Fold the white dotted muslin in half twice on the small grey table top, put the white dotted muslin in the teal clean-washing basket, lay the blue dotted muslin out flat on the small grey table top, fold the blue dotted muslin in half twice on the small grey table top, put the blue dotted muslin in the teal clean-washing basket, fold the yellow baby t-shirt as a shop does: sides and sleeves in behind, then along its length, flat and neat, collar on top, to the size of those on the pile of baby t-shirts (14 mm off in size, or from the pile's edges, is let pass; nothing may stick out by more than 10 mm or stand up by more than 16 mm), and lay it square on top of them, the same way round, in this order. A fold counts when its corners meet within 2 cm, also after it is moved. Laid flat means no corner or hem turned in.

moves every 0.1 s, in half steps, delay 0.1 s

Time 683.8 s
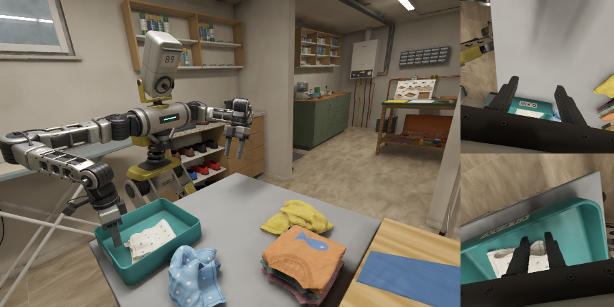C518 R409607380502600501438500578025e342534402 L498575464476594475572500431060e517548545

R498514496506484494500
R500518496508482492492
R502518500508482492500
R502516502508486494500
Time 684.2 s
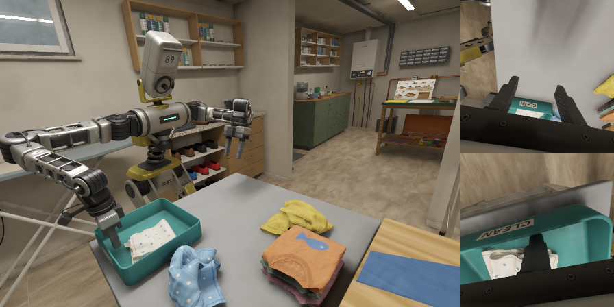C518 R409610380507600507428500570000e342534402 L498575464476594475572500431060e517548545

R504514502506490496500
R504512502504494496500
R502506504
R502502506
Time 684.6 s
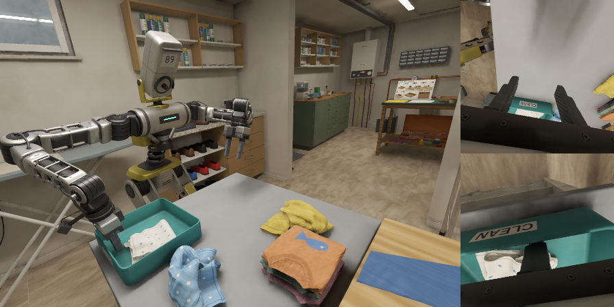C518 R410613380509599510425500566000e342534402 L498575464476594475572500431060e517548545

R504500508
R506500508
R506500510
R507500512
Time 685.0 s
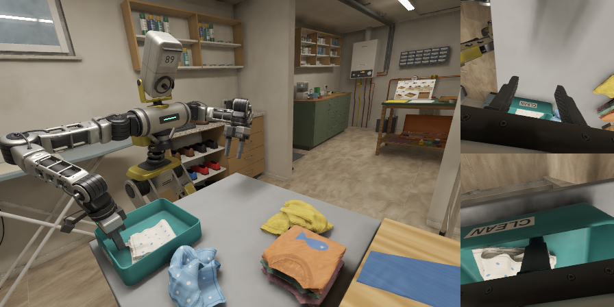C518 R411613382509599510425500566000e343534402 L498575464476594475572500431060e517548545

R509500512
R508500510
R508500510
R506500510
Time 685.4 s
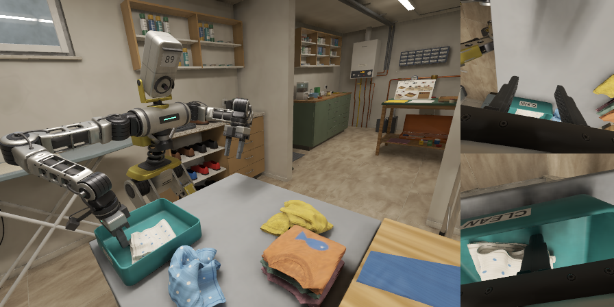C518 R413613384509599510425500566000e343535401 L498575464476594475572500431060e517548545

R506500508
R504500506
R498500498
R492498492500500500510
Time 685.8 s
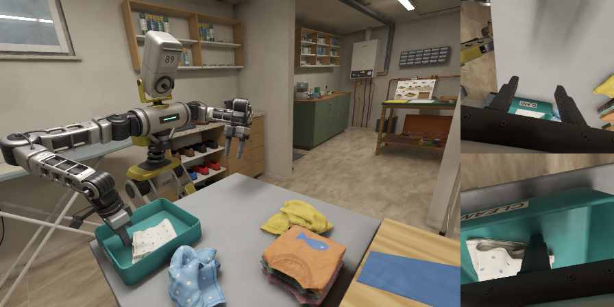C518 R413613385509599510425500566000e344535401 L498575464476594475572500431060e517548545

R487494487500500500506
R487488485498502502518
R489482484494510506500
R491480488492518508527
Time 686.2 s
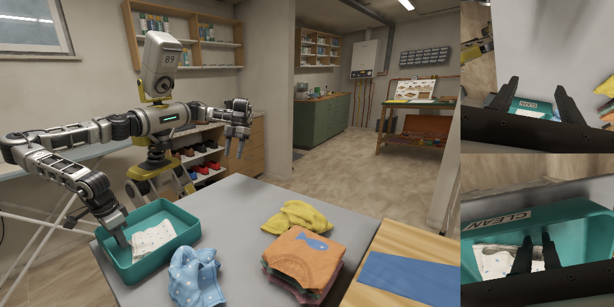C518 R411610382508599508427500568025e342534402 L498575464476594475572500431060e517548545

R494480494490520510500
R496482496490518508511
R498486496492514506500
R498490496494510506500
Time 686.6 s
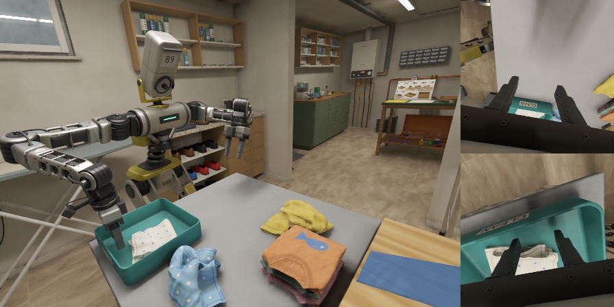C518 R410607381502600501437500577055e342534402 L498575464476594475572500431060e517548545

R498494498498506504500
hold
hold
R500500500
R500498502500502500492
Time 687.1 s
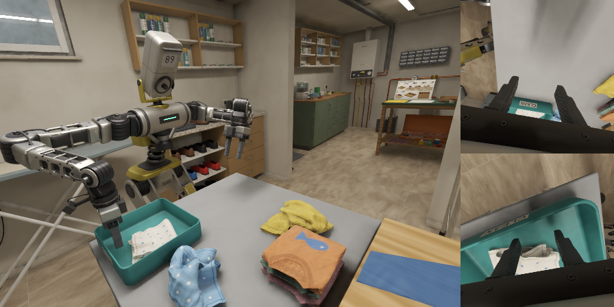C518 R409606381500600500439500579055e342534402 L498575464476594475572500431060e517548545

R502494506500506500500
R502490510500510500486
R505486516500518500500
R507484524500524500484
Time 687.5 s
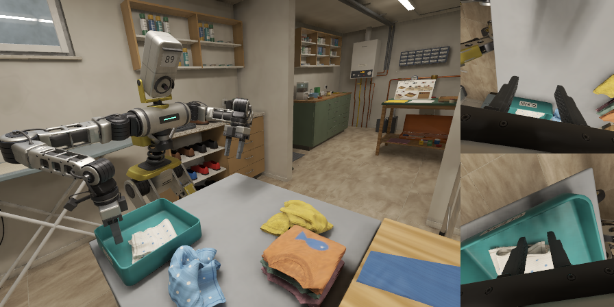C518 R410604383500600500445500584033e342534402 L498575464476594475572500431060e517548545

R511486528500528500500
R515492529500530500491
R517500529500528500500
R517508527500526500494
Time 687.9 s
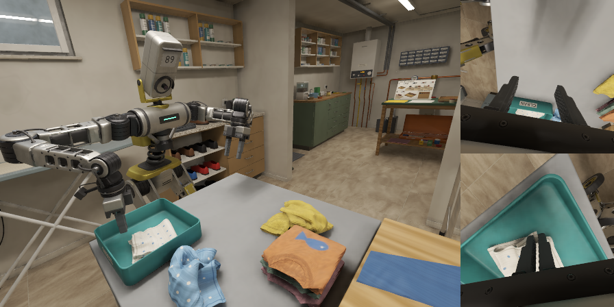C518 R413602389500600500464500593006e343534401 L498575464476594475572500431060e517548545

R517516525500524500500
R517522523500520500500
R513520513
R508514506
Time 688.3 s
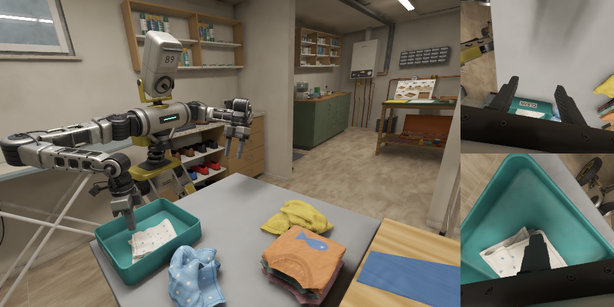C518 R417606393500600499477501597000e346536399 L498575464476594475572500431060e517548545

R506512502
R506512502
R508510502
R510508502
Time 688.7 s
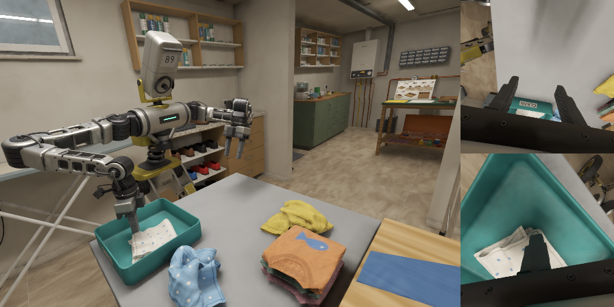C518 R418608394500600500477500597000e348537399 L498575464476594475572500431060e517548545

R510508504
R510508504
R512508501
R512506501500502500500
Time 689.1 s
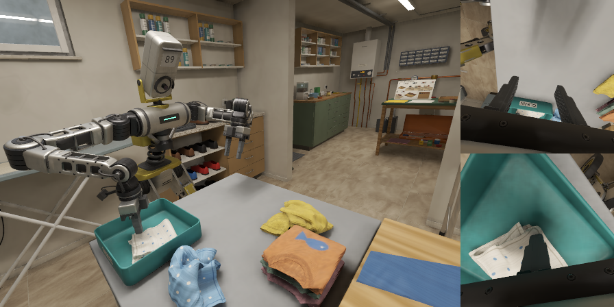C518 R420610394500600500477500597000e350538397 L498575464476594475572500431060e517548545

R510508502
R508508502
R506508502
R504506502
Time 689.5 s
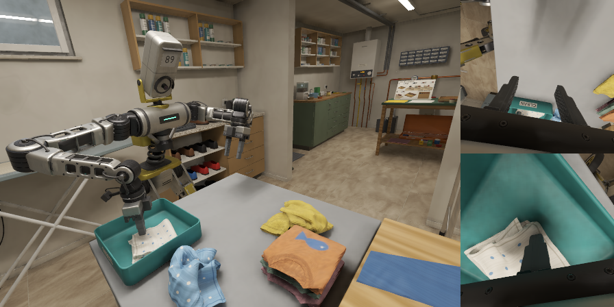C518 R422612395500600500478500598000e352539397 L498575464476594475572500431060e517548545

hold
hold
hold
R500492500
R498484500500502500500
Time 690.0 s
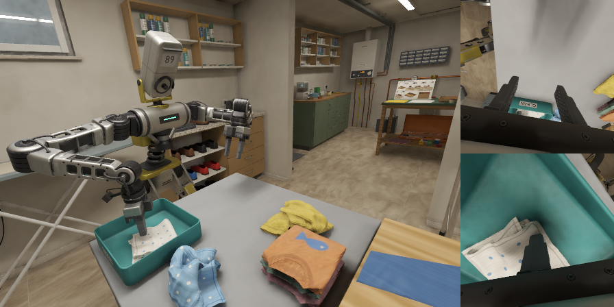C518 R423611395500600500478500598000e352539396 L498575464476594475572500431060e517548545

R498476500500510500500
R498472498500518500500
R498476494500524500500
R496484492500532500510
